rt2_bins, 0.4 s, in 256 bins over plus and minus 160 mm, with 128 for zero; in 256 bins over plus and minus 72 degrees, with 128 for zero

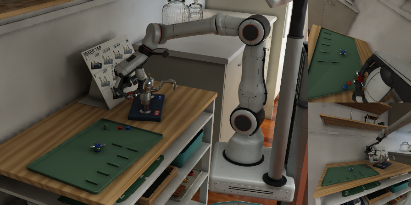R 555 -16 153, 1 1 -100, 79 62 1, 8, tips 24 45 155, 25 85 157, 9 64 89, -14 61 79, -31 60 73. Base. Camera 106 1601 857, 19 -90 -40, -98 -21 1

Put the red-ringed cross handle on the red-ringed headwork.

0 113 60 153 128 128 140 255 128 128 128 128 128 128 128 128 128 128 128 128 128 128 128 128 128 128
